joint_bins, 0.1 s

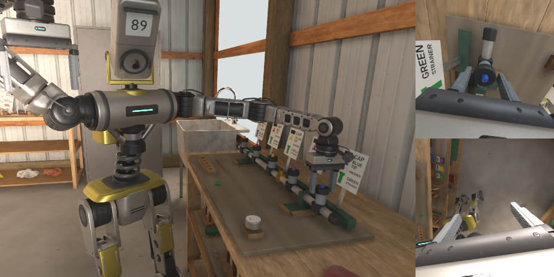R joints 17 137 17 108 -33 104 -154, 255 -311 467, 0 0 -100, 0 -100 0, 110. L joints 85 46 -88 55 88 -87 -25, 557 400 134, 0 0 -100, -56 -83 0, 57. Torso joints 471. Base. Camera 909 -460 499, -71 67 -23, 68 73 2

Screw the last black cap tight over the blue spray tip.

128 128 128 128 128 128 128 255 127 128 131 128 126 127 167 133 128 128 128 128
